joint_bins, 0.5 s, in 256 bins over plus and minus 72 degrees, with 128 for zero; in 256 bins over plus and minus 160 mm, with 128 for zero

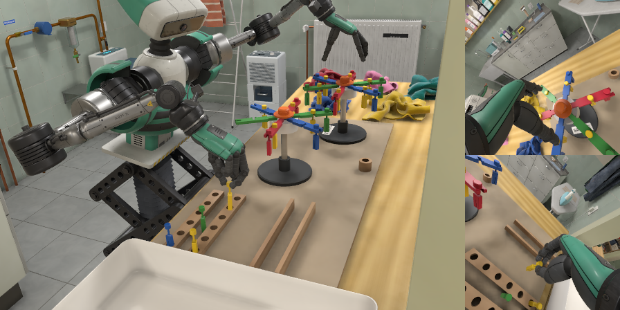R joints 145 96 -114 119 87 -74 15, 462 -378 162, -1 -1 -100, 99 17 -1, 6, tips 15 36 124, 24 57 126, 6 57 125, -10 41 62, -22 40 56. L joints 117 59 -76 100 75 -92 48, 562 274 266, 0 -1 -100, -98 -18 0, 96, tips 15 12 123, 21 -106 124, 4 -106 125, -13 -107 122, -28 -104 102. Torso joints 192. Base. Camera 851 -1135 640, -40 80 -44, 91 42 -7

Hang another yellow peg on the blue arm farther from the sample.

130 91 123 111 149 140 122 0 128 128 128 128 128 128 128 128 128 128 128 128 128 128 128 128 128 128 128 128 128 128 255 128 128 128 128 128 128 128 128 128 128 128 128 128 128 128 129 128 128 128
